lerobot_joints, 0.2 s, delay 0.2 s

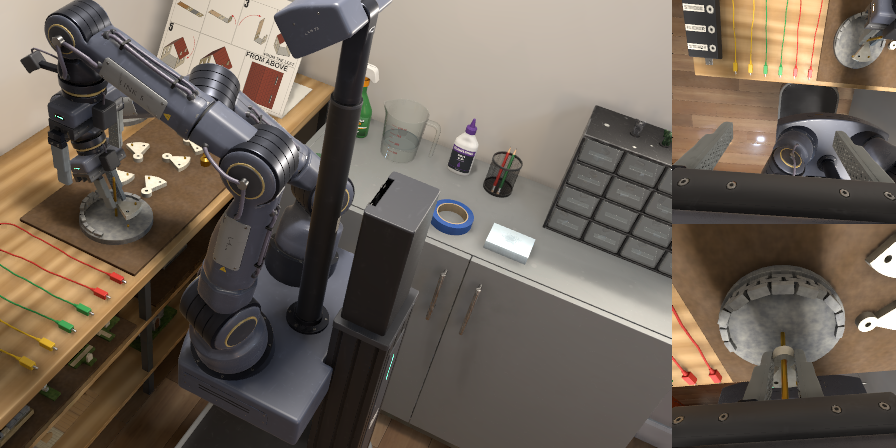R joints -50 60 -47 70 26 92 9, 452 -1 931, -39 0 -92, 0 -100 0, 22. L joints -111 22 -114 75 0 113 -5, 303 219 1246, 0 0 -100, 0 -100 0, 110. Torso joints 463. Base. Camera -359 936 1983, 24 -71 -66, -89 -43 14
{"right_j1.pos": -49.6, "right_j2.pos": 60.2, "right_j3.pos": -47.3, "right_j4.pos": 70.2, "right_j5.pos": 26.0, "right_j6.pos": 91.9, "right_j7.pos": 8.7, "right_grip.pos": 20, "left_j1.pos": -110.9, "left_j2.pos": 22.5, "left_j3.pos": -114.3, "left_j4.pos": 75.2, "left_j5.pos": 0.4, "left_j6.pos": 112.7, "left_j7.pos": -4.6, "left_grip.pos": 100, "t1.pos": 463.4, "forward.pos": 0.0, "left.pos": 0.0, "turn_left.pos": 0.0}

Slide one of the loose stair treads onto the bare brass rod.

{"right_j1.pos": -48.6, "right_j2.pos": 62.2, "right_j3.pos": -46.1, "right_j4.pos": 72.0, "right_j5.pos": 26.5, "right_j6.pos": 87.9, "right_j7.pos": 7.9, "right_grip.pos": 0, "left_j1.pos": -111.0, "left_j2.pos": 22.5, "left_j3.pos": -114.3, "left_j4.pos": 75.3, "left_j5.pos": 0.4, "left_j6.pos": 112.7, "left_j7.pos": -4.6, "left_grip.pos": 100, "t1.pos": 463.4, "forward.pos": 0.0, "left.pos": 0.0, "turn_left.pos": 0.0}
